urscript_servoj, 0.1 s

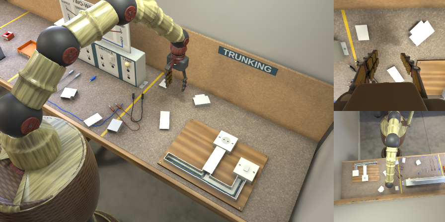R joints 5 50 22 65 0 43 -11, 746 -63 113, 0 -1 -100, 10 -99 1, 67. Torso joints 416. Base. Camera -166 -656 1176, 53 37 -76, 60 -80 3
servoj([0.0866, 0.8796, 0.3787, 1.1295, -0.0076, 0.7484, -0.1844])
rq_move(125)
set_torso([0.416])
set_base([0.000, 0.000, 0.0000])

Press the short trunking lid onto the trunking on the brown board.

servoj([0.0066, 0.9645, 0.3350, 1.0297, 0.0042, 0.7995, -0.1220])
set_base([0.000, 0.000, -0.0001])
